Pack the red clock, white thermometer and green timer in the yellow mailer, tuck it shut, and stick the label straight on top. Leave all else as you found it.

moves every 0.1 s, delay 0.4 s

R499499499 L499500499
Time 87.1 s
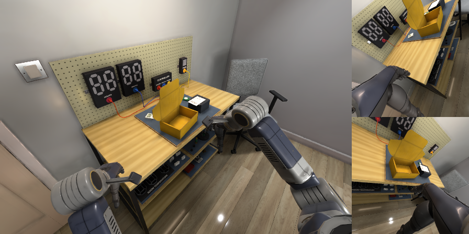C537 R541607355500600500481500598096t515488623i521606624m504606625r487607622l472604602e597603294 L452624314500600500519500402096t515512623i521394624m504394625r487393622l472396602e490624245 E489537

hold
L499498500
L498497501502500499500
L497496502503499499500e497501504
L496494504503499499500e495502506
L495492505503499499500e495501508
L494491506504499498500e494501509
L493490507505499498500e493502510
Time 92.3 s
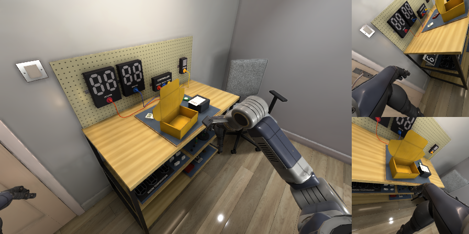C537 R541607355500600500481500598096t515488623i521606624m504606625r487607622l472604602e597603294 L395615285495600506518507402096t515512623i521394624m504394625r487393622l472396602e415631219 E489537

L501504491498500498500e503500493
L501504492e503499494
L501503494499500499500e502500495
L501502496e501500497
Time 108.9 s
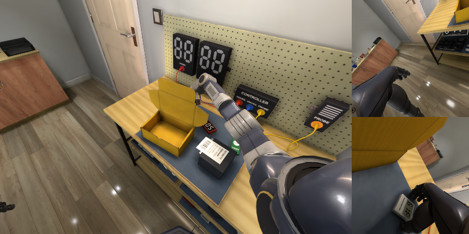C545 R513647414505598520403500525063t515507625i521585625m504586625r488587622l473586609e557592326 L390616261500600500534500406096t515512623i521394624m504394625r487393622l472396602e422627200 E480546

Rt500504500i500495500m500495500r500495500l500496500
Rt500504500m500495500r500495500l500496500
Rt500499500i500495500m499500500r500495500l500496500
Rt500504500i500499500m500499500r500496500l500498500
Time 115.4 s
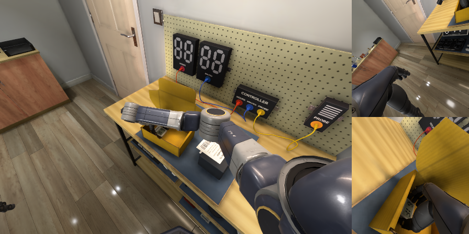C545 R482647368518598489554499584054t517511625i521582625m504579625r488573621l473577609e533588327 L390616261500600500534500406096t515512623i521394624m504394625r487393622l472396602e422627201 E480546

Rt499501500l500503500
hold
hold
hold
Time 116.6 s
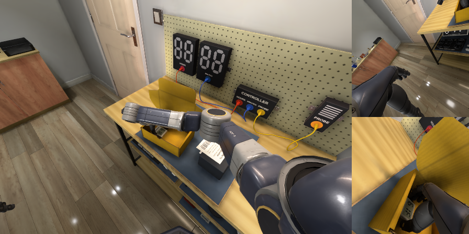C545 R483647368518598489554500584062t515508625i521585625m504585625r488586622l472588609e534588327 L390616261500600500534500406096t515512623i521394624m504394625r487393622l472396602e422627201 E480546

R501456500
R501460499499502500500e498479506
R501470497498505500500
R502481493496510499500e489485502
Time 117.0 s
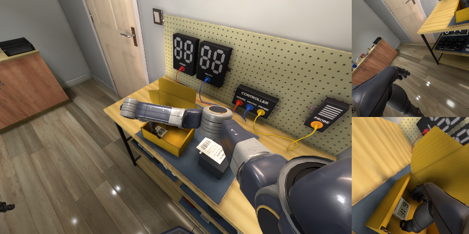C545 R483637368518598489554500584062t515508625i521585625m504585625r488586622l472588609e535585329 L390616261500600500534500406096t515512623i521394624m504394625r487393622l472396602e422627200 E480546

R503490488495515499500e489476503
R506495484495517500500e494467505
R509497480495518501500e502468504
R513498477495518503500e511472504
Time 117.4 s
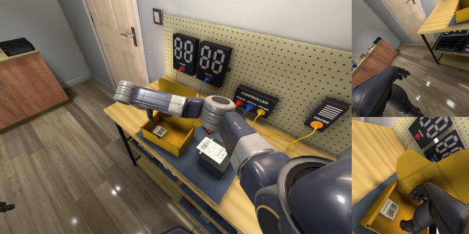C545 R483623367517597484561502579062t515508625i521585625m504585625r488586622l472588609e533577331 L390616261500600500534500406096t515512623i521394624m504394625r487393622l472396602e422627201 E480546

R517498476496517505500e518480505
R523498475498516507500e532484503
R529498474501515509500e544484503
R536498476504513512500e556477499
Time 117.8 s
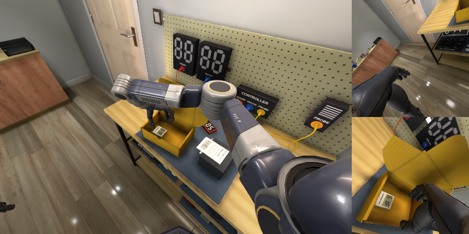C545 R486622358510596474579508560062t515508625i521585625m504585625r488586622l472588609e534564332 L390617261500600500534500406096t515512623i521394624m504394625r487393622l472396602e422628201 E480546

R542499479506511513500e562468492
R548498482507509513500e567469484
R551498485508508513500e571482477
R553497489509507512500e570493470
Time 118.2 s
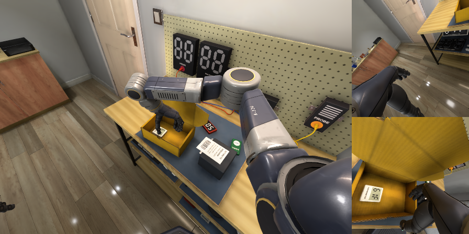C545 R499621346488597477589521540062t515508625i521585625m504585625r488586622l473588609e552555333 L390616261500600500534500406096t515512623i521394624m504394625r487393622l472396602e422627200 E480546

R555496493509507510500e569502462
R555496498507507506500
R554498502504508503500
R552502504501509498500
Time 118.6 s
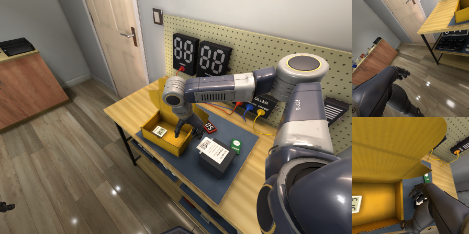C545 R517621342470595490589532533062t515508625i521585625m504585625r488586622l473588609e582547324 L390617261500600500534500406096t515512623i521394624m504394625r487393622l472396602e422628201 E480546

R550506504498510494500e520496476
R544510504496511490500e506495491
R537513503494512488500e496492503
R531515503492512488500e491494510
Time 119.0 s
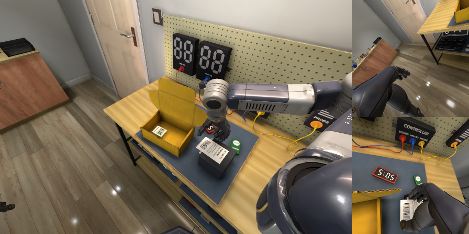C545 R543620343466594501592533523062t515508625i521585625m504585625r488586622l473588609e603548307 L390616261500600500534500406096t515512623i521394624m504394625r487393622l472396602e421627201 E480546

R528515502490511488500e488500514
R525516501490510489500
R523516501490510489500
R520515501490509490500
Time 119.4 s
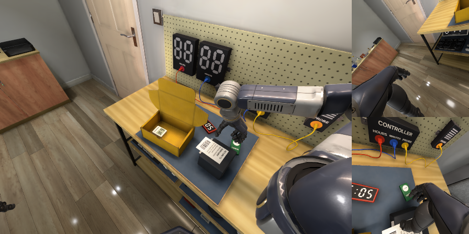C545 R558626345480598497598521506062t515508625i521585625m504585625r488586622l473588609e604545305 L390616261500600500534500406096t515512623i521394624m504394625r487393622l472396602e422627201 E480546

R516513501491507493500
R509507500495504496500
hold
hold
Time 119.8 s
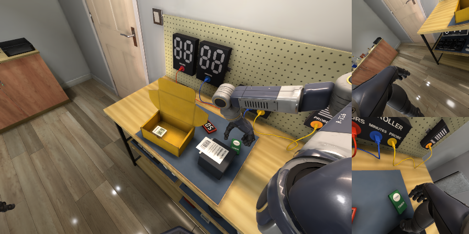C545 R569633345494598483599504489062t515508625i521585625m504585625r488586622l473588609e599549312 L390616261500600500534500406096t515512623i521394624m504394625r487393622l472396602e421627201 E480546

hold
hold
hold
R500500500
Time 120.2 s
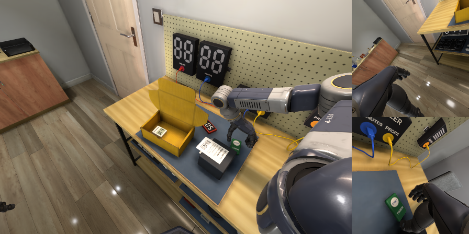C545 R572635345497598479599500485062t515508625i521585625m504585625r488586622l473588609e598551313 L390616261500600500534500406096t515512623i521394624m504394625r487393622l472396602e422627201 E480546

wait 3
B503502496
B512509485
B524518470
B535526456
B543531448
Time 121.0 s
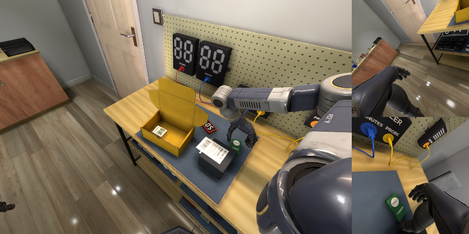C545 R572635345497598479599500485062t515508625i521585625m504585625r488586622l473588609e597551314 L390616261500600500534500406096t515512623i521394624m504394625r487393622l472396602e421627201 E480546

B546533444
B543531446
B537526453
B527520465
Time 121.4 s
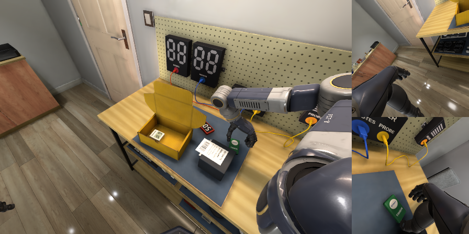C545 R571635345497598479599500485062t515508625i521585625m504585625r488586622l473588609e597551314 L389616262500600500534500406096t515512623i521394624m504394625r487393622l472396602e421627201 E480546

B515511480
hold
hold
hold
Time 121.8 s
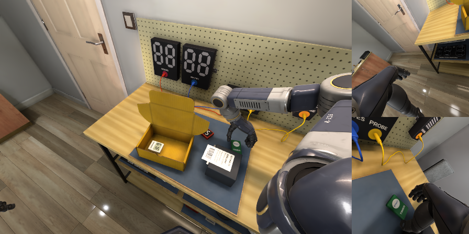C546 R572635344497598479599500485062t515508625i521585625m504585625r488586622l473588609e599551312 L390617261500600500534499406096t515512623i521394624m504394625r487393622l472396602e423627200 E480546

hold
hold
hold
hold
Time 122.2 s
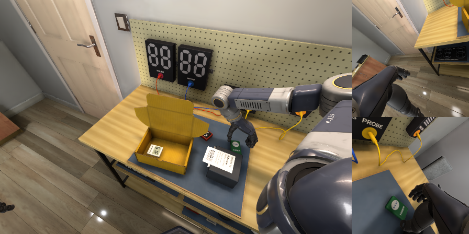C545 R572635345497598479599500485062t515508625i521585625m504585625r488586622l473588609e598551313 L390616261500600500534500406096t515512623i521394624m504394625r487393622l472396602e421627201 E480546

hold
hold
hold
R496504510500500498500
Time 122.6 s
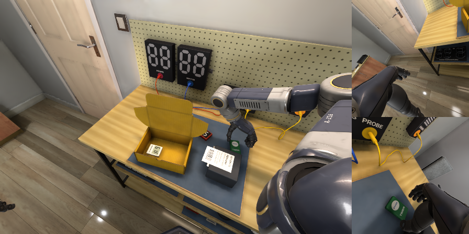C545 R572635345497598479599500485062t515508625i521585625m504585625r488586622l473588609e598551313 L390616261500600500534500406096t515512623i521394624m504394625r487393622l472396602e422627200 E480546

R491509522500499496500
R487514532499498494500
R486516537500498494500
R488512530500499495500e468513520
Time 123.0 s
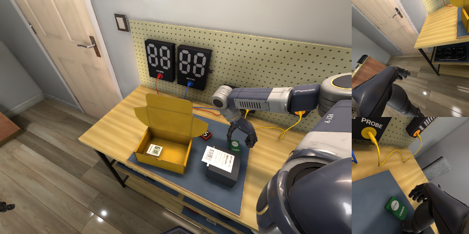C545 R572635346497598479599500485062t515508625i521585625m504585625r488586622l472588609e596552315 L390616261500600500534500406096t515512623i521394624m504394625r487393622l472396602e421627201 E480546

R493506517500500496500e476505513
R500499497500501499500e499499500
R508492480500502503500e518492490
R515484468500502505500
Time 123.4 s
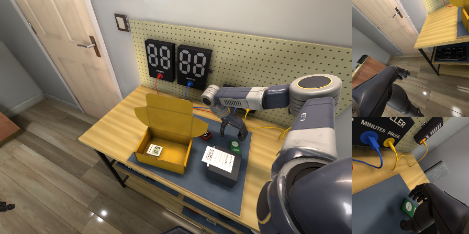C545 R567641360505597478599492488062t515508625i521585625m504585625r488586622l473588609e582559325 L390616261500600500534500406096t515512623i521394624m504394625r487393622l472396602e422627200 E480546

R516481462501501506500
R513486467502501505500
R509493476501501505500
R505498488
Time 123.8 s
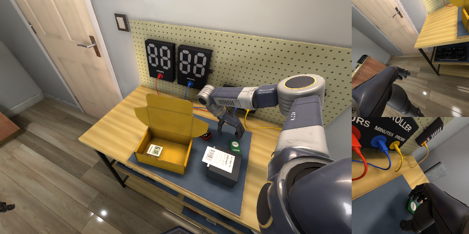C545 R568640357505597477599492486062t515508625i521585625m504585625r488586622l473588609e588555321 L390616261500600500534500406096t515512623i521394624m504394625r487393622l472396602e422627200 E480546

R502500496500500501500
hold
hold
R500510499
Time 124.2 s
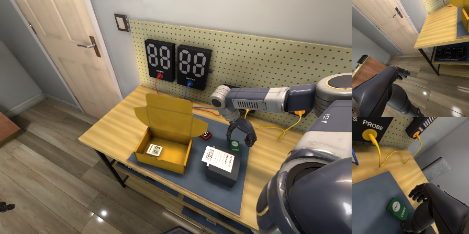C545 R572635345497598479599500484062t515508625i521585625m504585625r488586622l473588609e598551313 L390616261500600500534500406096t515512623i521394624m504394625r487393622l472396602e421627201 E480546

R500521499e494511507
R500524500
R500521500t500503500i500496500m500496500r500496500l500496500
R500516499500501500500t500504500i500495500m500495500r500495500
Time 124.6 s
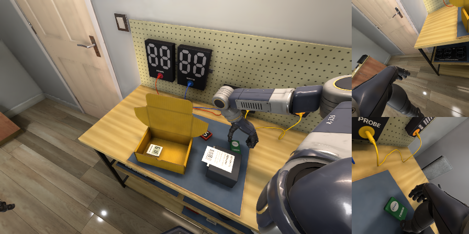C545 R573635344497598480599500484062t515508625i521585625m504585625r488586622l473588609e599553313 L390616261500600500534500406096t515512623i521394624m504394625r487393622l472396602e421627200 E480546

R500511499i500495500m500495500r500495500l500496500
R500506499t500504500i500495500m500495500r500495500l500496500
Rt500504500i500495500m500495500r500495500l500496500
Ri500495500m500495500r500495500l500496500
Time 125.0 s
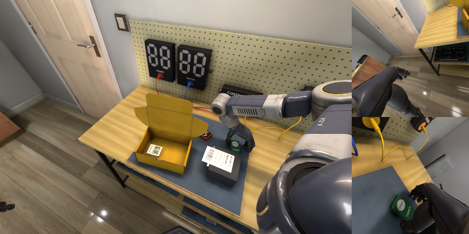C545 R573645344497598479599500484059t515509625i521584625m504583625r488584622l473586610e597558315 L390616261500600500534500406096t515512623i521394624m504394625r487393622l472396602e421627200 E480546

Rt500504500i500495500m500495500r500495500l500496500
Rt500504500i500495500m500495500r500495500l500496500
Rt500504500i500495500m500495500r500495500l500496500
Rt500499500i500495500m500500499r500495500l500496500
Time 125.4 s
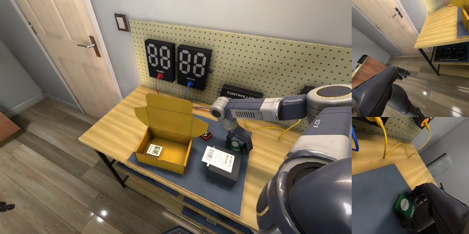C545 R573648345497598479599500484048t515514625i521578625m504577625r488578622l473580609e597559315 L390616261500600500534500406096t515512623i521394624m504394625r487393622l472396602e421627201 E480546

Ri500495500r500495500l500496500
R500498499t500505499i500498499m500498499l500494500
R500488499t500512498i500497499m500496500r500498500
R501478499t501518497i500495499m500495500
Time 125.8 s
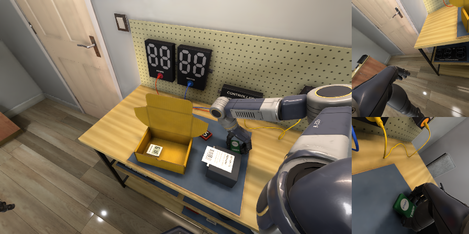C545 R573648345497598479599500484043t515516625i521574626m504573626r488571622l472575609e597559315 L390616261500600500534500406096t515512623i521394624m504394625r487393622l472396602e421627201 E480546

R503479496497500500500i500493499m500495499r500498499
R507486491493500501500i500492499m500494499r500497499e501491498
R515497480488500502500m500493498e507496493
R522505469486499502500e512500488
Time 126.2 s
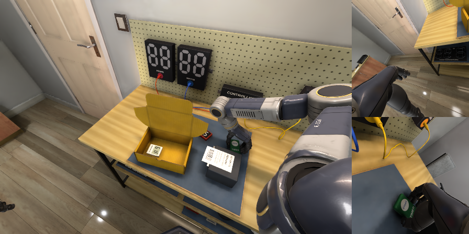C545 R573643344497598479599500484041t515517624i521574625m504573626r488568622l472569609e598556314 L390616261500600500534500406096t515512623i521394624m504394625r487393622l472396602e421627200 E480546

R523510460486497502500
R521511454487496502500
R514509450489494502500
R505506449490492502500e512498485
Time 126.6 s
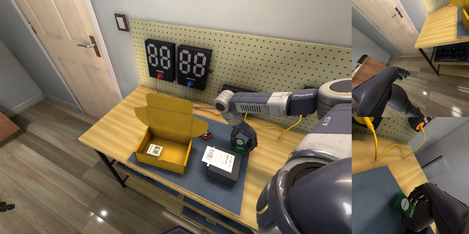C545 R579641336495593464599500484041t516517624i521573625m504573625r488568622l472569609e601554311 L390616261500600500534500406096t515512623i521394624m504394625r487393622l472396602e422627200 E480546

R494501449492490502500
R484496451495489502500t499515497
R474493453498487503500
R468490457500485503500
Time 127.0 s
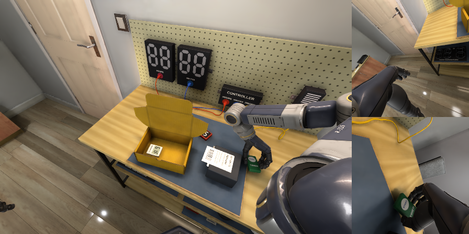C545 R584644317495586450600501492041t516517624i521573625m504573625r488568622l472569609e607555303 L390616261500600500534500406096t515512623i521394624m504394625r487393622l472396602e422627201 E480546

R463488463501484504500e487506519
R460486470502484506500e479508526
R459485478503485508500e470501532
R459485484503485509500e463498535
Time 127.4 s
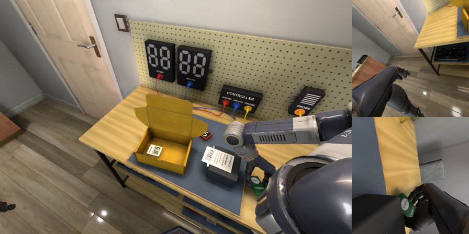C545 R576643296502583444599504510041t516517624i521573625m504573625r488568622l472569609e608557302 L390617261500600500534500406096t515512623i521394624m504394625r487393622l472396602e422628201 E480546

R459486492504485509500e456492536
R459487500504485510500e456488530
R459487509504485510500t498515497m501494498e457478523
R459487515503485509500e462480516
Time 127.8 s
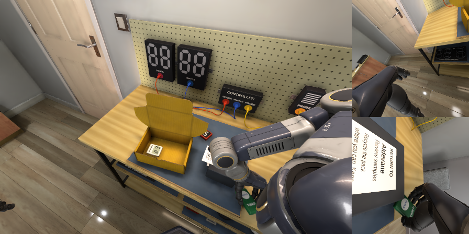C545 R559637285507586449593512534041t516517624i521573625m504573625r488568622l472569609e595558316 L390616261500600500534500406096t515512623i521394624m504394625r487393622l472396602e422627201 E480546

R458488523504485507500e468488512
R459489529504485506500e474489508
R461490534504486505500e474477503
R463491537505487503500e474476502
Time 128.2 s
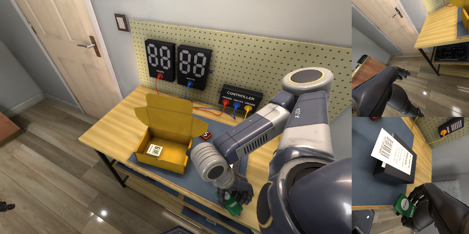C545 R539630288507590457578522559041t515517624i521573625m504573625r488568622l472569609e576550327 L390616261500600500534500406096t515512623i521394624m504394625r487393622l472396602e422627201 E480546

R465493538506487502500e477487502
R466494539507488501500e480493503
R468494541507488500500e477495501
R469495541508488499500e479496502
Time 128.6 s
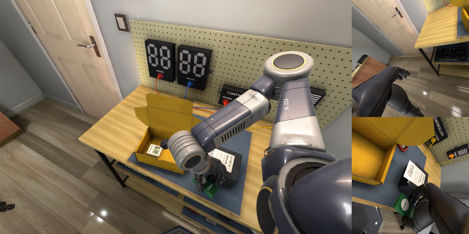C545 R523626300509593464564523574041t515517624i521573625m504573625r488568622l472569609e564542330 L390616261500600500534500406096t515512623i521394624m504394625r487393622l472396602e422627201 E480546

R470497540509487499500e480498502
R473499538509487499500t500515498e481498501
R480501528509488499500e483499500
R488503517508490499500e487500500
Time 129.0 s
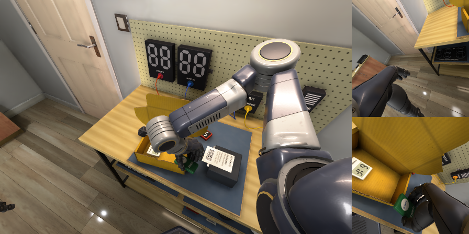C545 R508624319515596475548516586041t515517624i521573625m504573625r488568622l472569609e554540331 L390616261500600500534500406096t515512623i521394624m504394625r487393622l472396602e422627201 E480546

R495503508506494500500e493500500
R499501502
hold
hold
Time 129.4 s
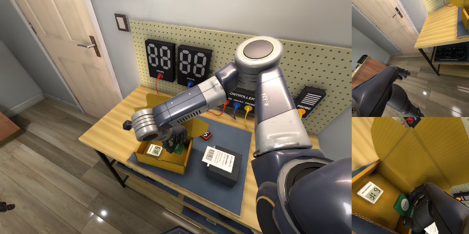C545 R497624334520598492530502595041t515517624i521573625m504572625r488568622l472569609e547539331 L390616261500600500534500406096t515512623i521394624m504394625r487393622l472396602e422627200 E480546

hold
hold
R502500499
R503500499
hold
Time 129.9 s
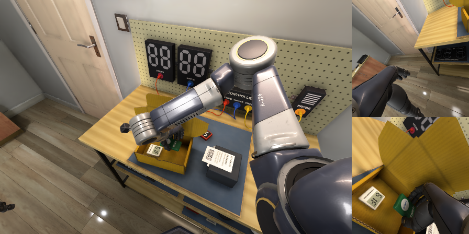C545 R497624335520598494528500596041t515517624i521573625m504572625r488568622l472569609e546539331 L390616261500600500534500406096t515512623i521394624m504394625r487393622l472396602e422627201 E480546

hold
Rt501516498m500494498r500498500
hold
R501505499
R501515498
R500525498
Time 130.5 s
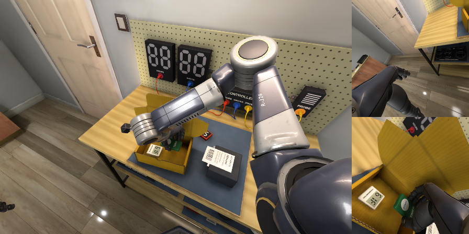C545 R497624335520598494528500596041t515517624i521573625m504572625r488568622l472569609e546539331 L390616261500600500534500406096t515512623i521394624m504394625r487393622l472396602e422627201 E480546

R500530499e491519504
R501530499e491518503
R501526499e494517503
R501521499e495514502
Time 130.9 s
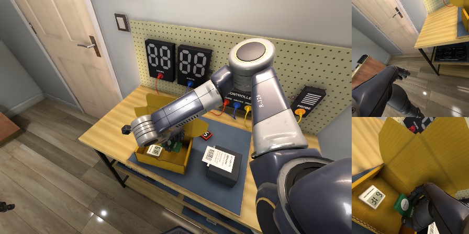C545 R497629335520598494528500596041t516517625i521573625m504572625r487568622l472569609e545544332 L390616261500600500534500406096t515512623i521394624m504394625r487393622l472396602e422627201 E480546

R501515499e495509501
R501511499
R501508499
R501505500t500508499i500496499m500497499r500499500
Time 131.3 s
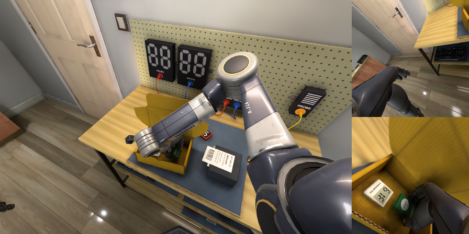C545 R497642335520598494528500596041t516517625i521573625m504572625r487568622l472569609e542551333 L390616261500600500534500406096t515512623i521394624m504394625r487393622l472396602e422627200 E480546

R500502500t501500500i500499500m500499500r500499500
Rt500499500i500502500m500502500r500502500l500502500
Rt500498500i500503500m500503500r500504500l500503500
Rt499497500i500504500m500504500r500505500l500505500
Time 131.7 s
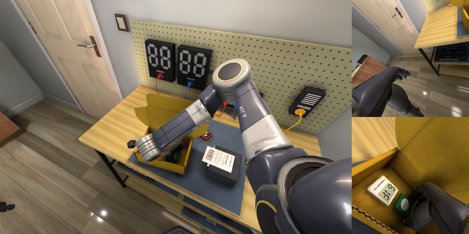C545 R497646335520598494528500596041t516517625i521573625m504572625r487568622l472569609e541554333 L390616261500600500534500406096t515512623i521394624m504394625r487393622l472396602e422627201 E480546

Rt499495500i500506500m500506500r500511500l500510500
Rt499497500r500511500l500510500
Rt499500500l500508500
hold
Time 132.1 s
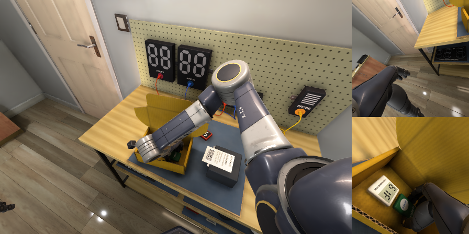C545 R497647335520598494528500596046t516514625i521576625m504575625r487571622l472572610e540554333 L390616261500600500534500406096t515512623i521394624m504394625r487393622l472396602e422627201 E480546

hold
hold
hold
Re505509501
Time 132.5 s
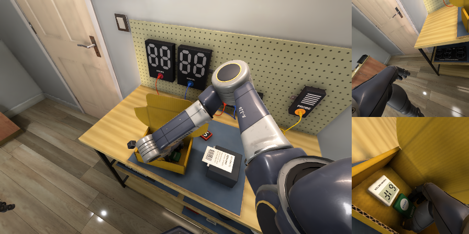C545 R497647335520598494528500596053t515512625i521581626m504580625r487581622l472583610e540554333 L390616261500600500534500406096t515512623i521394624m504394625r487393622l472396602e422627201 E480546

Re513524502
Re520532502
Re519538499
Re518538497
Re515538494
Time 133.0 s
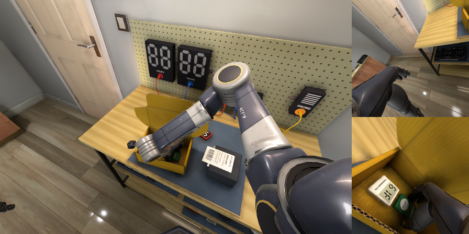C545 R497646335520598494528500596053t515512625i521581626m504580625r487581622l472583610e543558334 L390616261500600500534500406096t515512623i521394624m504394625r487393622l472396602e422627201 E480546

Re514538492
Re512539489
Re509533489
hold
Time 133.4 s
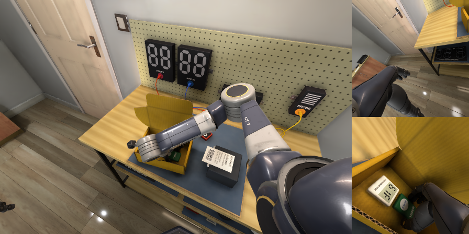C545 R497647335520598494528500596053t515512625i521581626m504580625r487581622l472583610e551575332 L390616261500600500534500406096t515512623i521394624m504394625r487393622l472396602e422627201 E480546

hold
hold
R501488499e499489504
R501475499e497476508
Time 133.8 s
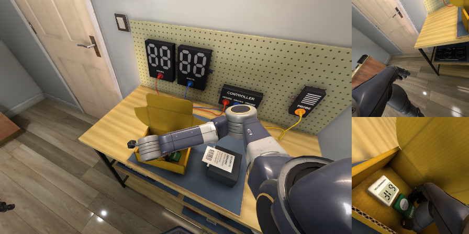C545 R497647335520598494528500596053t515512625i521581626m504580625r487581622l472583610e555587329 L390616261500600500534500406096t515512623i521394624m504394625r487393622l472396602e422627201 E480546

R500463500e497459512
R500457499e495449511
R501460499499498501500e500448507
R502467498499496502500e505453502 Le499500500
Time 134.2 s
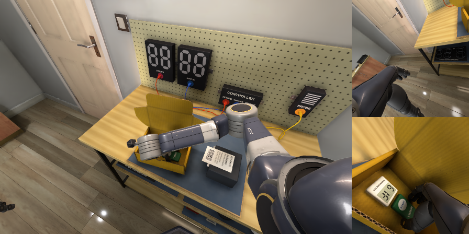C545 R497642335520598494528500596053t515512625i521581626m504580625r487581622l472583610e554582330 L390616261500600500534500406096t515512623i521394624m504394625r487393622l472396602e422627201 E480546

R504476495499491504500e512462498
R505483491498486506500e524476496
R507485488498483506500e530487494
R508485487498483506500e532490492
